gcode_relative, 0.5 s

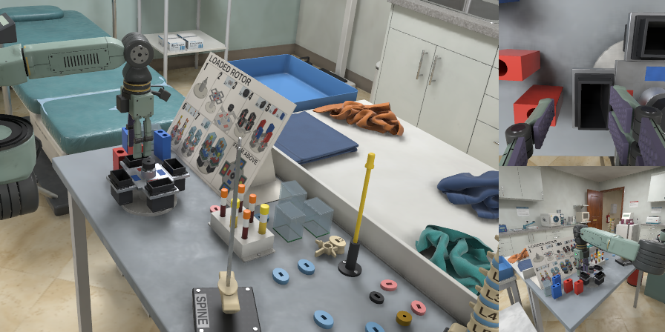R 580 334 117, -1 0 -100, 8 -100 0, 53. Base. Camera 165 -917 788, 45 75 -48, 88 -47 8

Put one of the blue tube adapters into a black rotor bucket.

G91 G1 X22.2 Y88.7 Z14.1 A-0.1 B-0.3 C-3.0 S64.4
